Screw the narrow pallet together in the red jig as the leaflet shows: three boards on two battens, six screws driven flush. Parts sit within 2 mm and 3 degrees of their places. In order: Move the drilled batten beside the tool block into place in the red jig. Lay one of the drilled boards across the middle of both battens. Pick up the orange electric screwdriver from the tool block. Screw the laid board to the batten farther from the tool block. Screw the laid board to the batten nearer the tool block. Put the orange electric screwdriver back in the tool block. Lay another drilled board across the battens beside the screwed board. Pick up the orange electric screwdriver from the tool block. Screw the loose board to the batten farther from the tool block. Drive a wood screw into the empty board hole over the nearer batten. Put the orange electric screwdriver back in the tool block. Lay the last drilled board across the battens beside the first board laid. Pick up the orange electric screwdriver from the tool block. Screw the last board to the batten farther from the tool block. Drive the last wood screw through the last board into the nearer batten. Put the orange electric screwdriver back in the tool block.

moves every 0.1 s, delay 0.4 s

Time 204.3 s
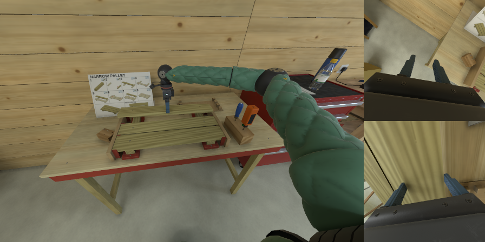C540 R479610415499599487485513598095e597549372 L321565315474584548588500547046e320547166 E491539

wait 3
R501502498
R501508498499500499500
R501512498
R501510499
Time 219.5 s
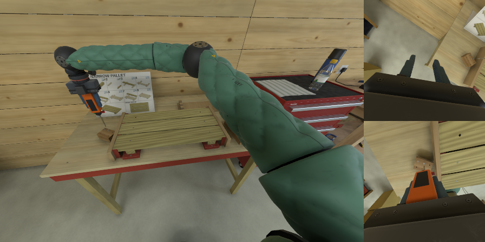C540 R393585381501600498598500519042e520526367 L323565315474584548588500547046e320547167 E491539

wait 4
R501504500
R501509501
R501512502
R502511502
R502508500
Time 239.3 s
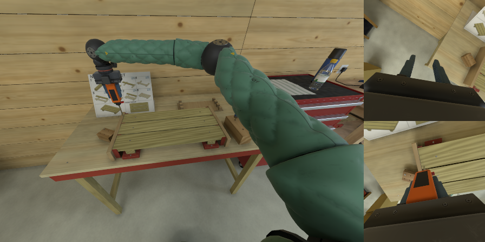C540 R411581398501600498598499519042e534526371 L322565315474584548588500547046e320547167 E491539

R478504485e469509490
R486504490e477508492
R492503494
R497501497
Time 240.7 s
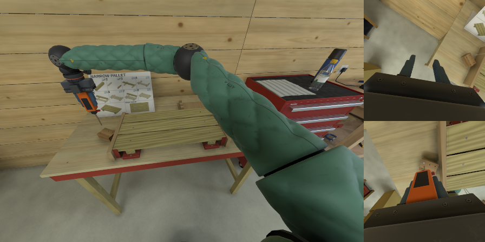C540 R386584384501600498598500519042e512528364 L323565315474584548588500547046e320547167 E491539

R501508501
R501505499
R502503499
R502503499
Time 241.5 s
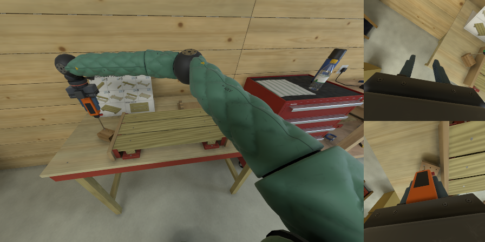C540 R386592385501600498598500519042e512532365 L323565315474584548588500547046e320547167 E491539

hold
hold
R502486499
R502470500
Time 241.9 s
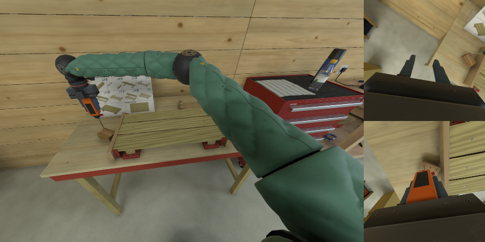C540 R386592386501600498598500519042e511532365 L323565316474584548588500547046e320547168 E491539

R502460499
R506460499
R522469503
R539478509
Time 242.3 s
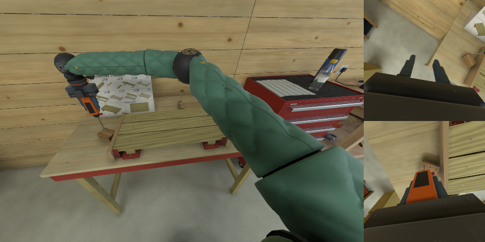C540 R386589385501600498598500519042e511531365 L323565316474584548588500547046e320547167 E491539

R550484513
R553487513
R552488512
R551488511
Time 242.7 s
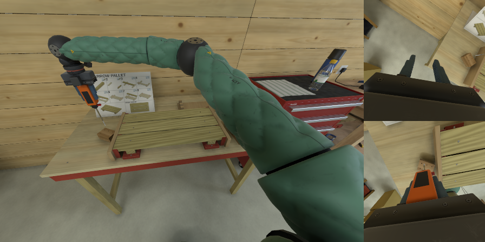C540 R392576387501600499598499519042e516524365 L323565315474584548588500547046e321547168 E491539

R551489511
R552491512
R553493512
R553494512
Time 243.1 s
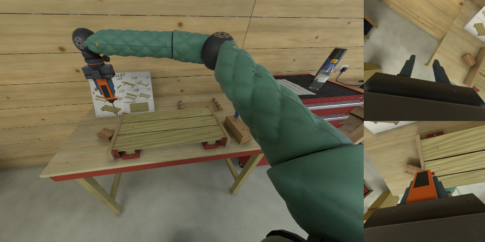C540 R413571392500600499598500519042e536520370 L323565315474584548588500547046e320547167 E491539

R552495513
R552496513
R553497512
R552497511e539501496
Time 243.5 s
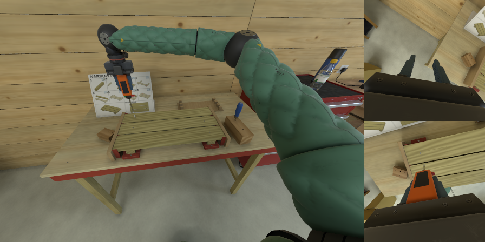C540 R435568397500600499598500519042e557519372 L322565315474584548588500547046e320547167 E491539

R552497512
R552496512
R553497512
R553497512
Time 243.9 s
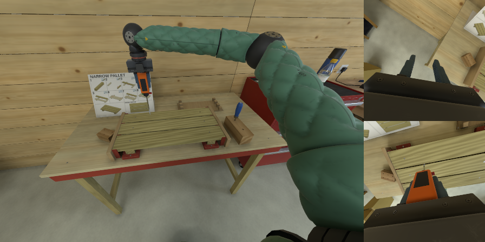C540 R457568403500600499598500519042e577520372 L322565315474584548588500547046e320547167 E491539

R552497512
R552497512
R552497512
R551497511e532505488
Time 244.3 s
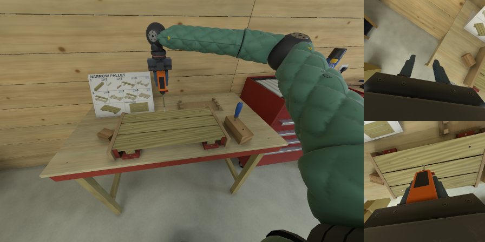C540 R479567408500600499598500519042e596521368 L322565315474584548588500547046e319547167 E491539

R553497512500501500500e532502486
R552497512
R549499511
R546501510
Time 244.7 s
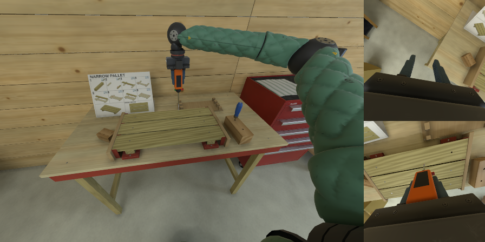C540 R500567414500600499598500519042e613524363 L322565315474584548588500547046e319547167 E491539

R539503509
R531503507
R521503504
R514502502
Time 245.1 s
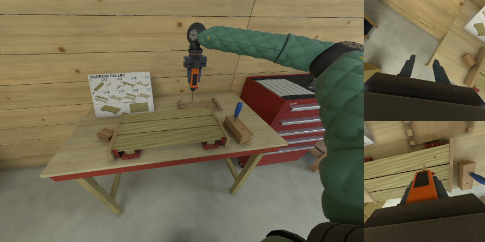C540 R521567419500600498598500518042e628525356 L321565315474584548588500547046e319547167 E491539

R508500500
hold
hold
hold
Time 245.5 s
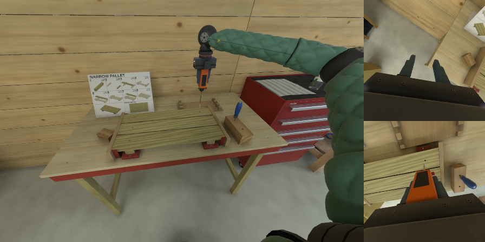C540 R533569422500600498598500518042e636529352 L321565315474584548588500547046e319547167 E491539

hold
R501498499
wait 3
R500510503
R500520506e494508506
R500518505e493506506
R501509502
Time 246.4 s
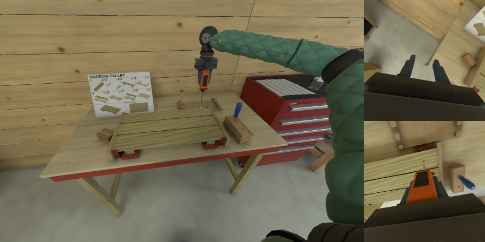C540 R534570422500600499598500518042e637529351 L321565315474584548588500547046e319547167 E491539

R501503499
R502501498
R502500498
R501499499
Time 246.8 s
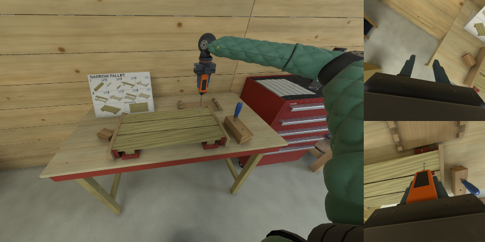C540 R533577424501600498598500518042e637531352 L321565315474584548588500547046e319547167 E491539

hold
hold
R501502499
R502507499
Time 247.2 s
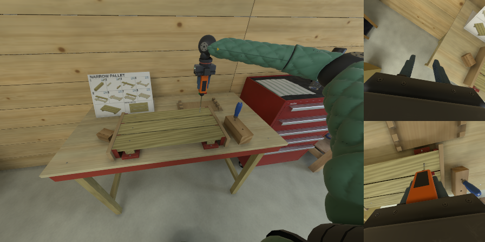C540 R534578424500600499598500518042e637532352 L321565315474584548588500547046e319547167 E491539

R502509499
R501509499
R501508499
R501506499
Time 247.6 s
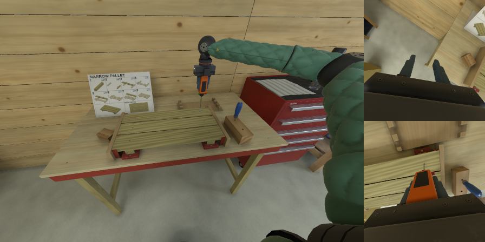C540 R533579424501600499598500518042e637532352 L321565315474584548588500547046e319547167 E491539

R502505499
R502505499
hold
R501506499
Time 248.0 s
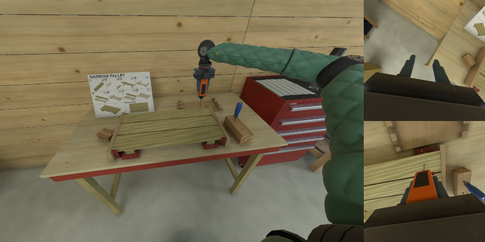C540 R533583424500600499598500518042e637534352 L321565315474584548588500547046e319547167 E491539

hold
hold
hold
R501506499
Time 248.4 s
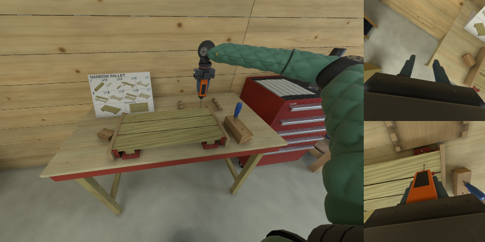C540 R534583424500600499598500518042e637534353 L321565316474584548588500547046e319547168 E491539

hold
hold
hold
R501506499
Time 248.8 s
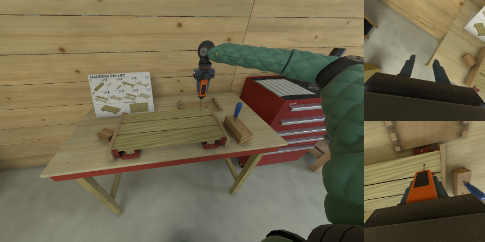C540 R534583424501600499598499518042e637534353 L321565316474584548588500547046e319547168 E491539

hold
hold
hold
R501506499
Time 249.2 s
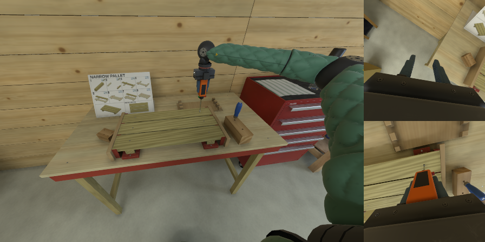C540 R534584424501600498598499518042e637535353 L321565316474584548588500547046e319547168 E491539

hold
hold
hold
R501506499
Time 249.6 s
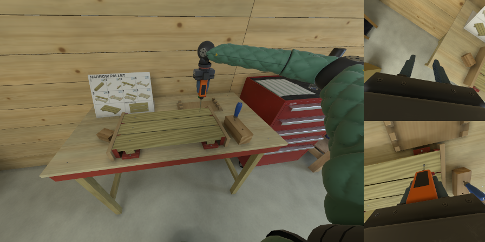C540 R534584424501600499598499518042e637535353 L321565316474584548588500547046e319547168 E491539

hold
hold
R502506499
hold
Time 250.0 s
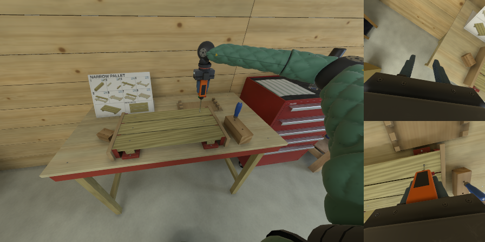C540 R534584424501600499598499518042e637535353 L321565316474584548588500547046e319547168 E491539

R501506499
hold
R501506500
hold
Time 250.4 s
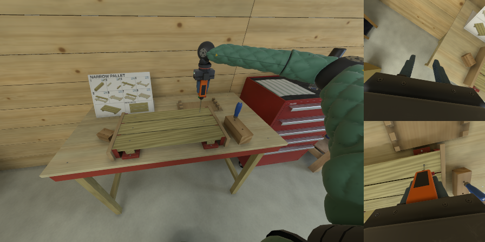C540 R534584424501600499598499519042e637535353 L321565316474584548588500547046e319547168 E491539

R501507499
hold
hold
hold
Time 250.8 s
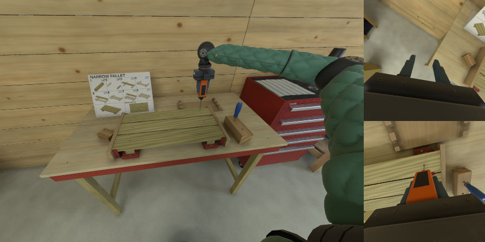C540 R534584424501600498598499519042e637535353 L321565316474584548588500547046e319547168 E491539

hold
R501507499
hold
hold
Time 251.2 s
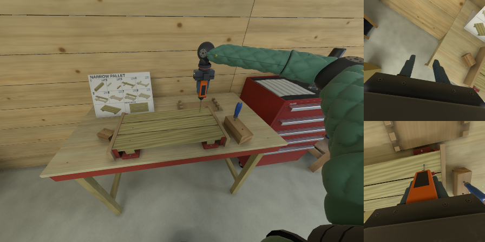C540 R534585424501600499598499519042e637535353 L321565316474584548588500547046e319547168 E491539

hold
R501507499
hold
R501507499
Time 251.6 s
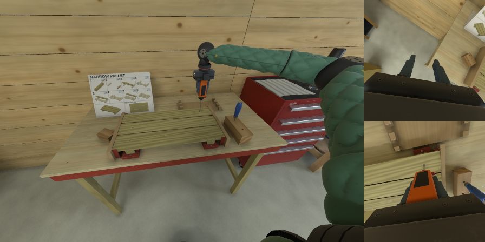C540 R534585424501600499598499519042e637535353 L321565316474584548588500547046e319547168 E491539

hold
hold
R502507499
hold
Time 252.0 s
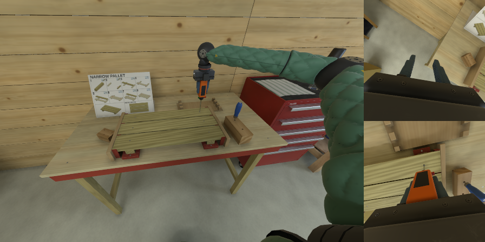C540 R534585424501600499598499519042e637535353 L321565316474584548588500547046e319547168 E491539

hold
hold
R501508500
hold
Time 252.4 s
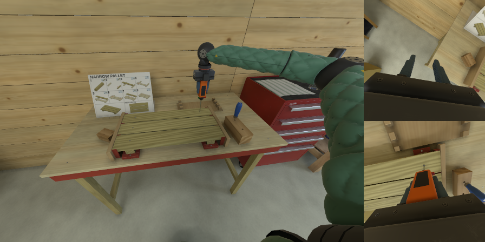C540 R534585424501600499598499519042e637535353 L321565316474584548588500547046e319547168 E491539

R501509499
hold
hold
hold
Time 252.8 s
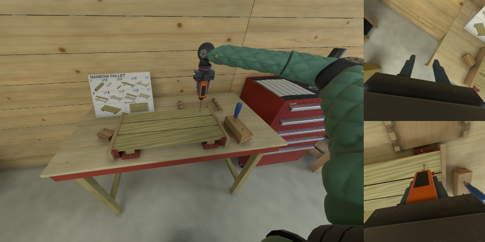C540 R534585425501600498598500519042e637536353 L321565316474584548588500547046e319547168 E491539

hold
R501509499
hold
hold
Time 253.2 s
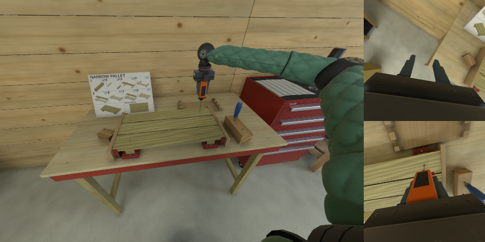C540 R534586425501600499598499519042e637536353 L321565316474584548588500547046e319547168 E491539

hold
hold
R501509499
hold
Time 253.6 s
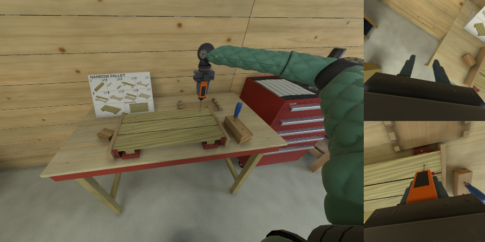C540 R534586425501600499598499519042e637536353 L321565316474584548588500547046e319547168 E491539

hold
R501509500
hold
R501509499
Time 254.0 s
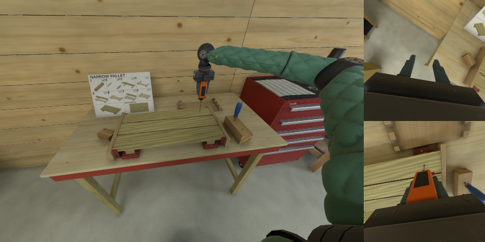C540 R534586425501600499598499519042e637536353 L321565316474584548588500547046e319547168 E491539

hold
R502509499
hold
R501510499
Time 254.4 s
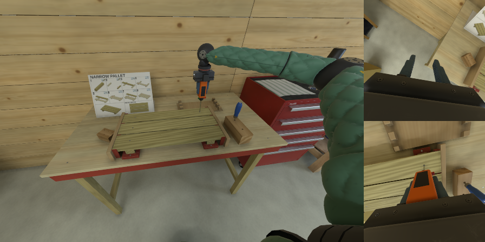C540 R534586425501600498598499519042e637536354 L321565316474584548588500547046e319547168 E491539

hold
hold
hold
hold
